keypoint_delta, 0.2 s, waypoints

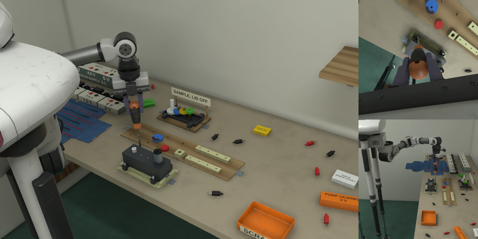R -187 689 1129, 1 100 -1, 99 0 15, 31. Camera 892, -3 55 84, 100 6 0

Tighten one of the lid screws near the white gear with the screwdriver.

R499503501512500523488500475
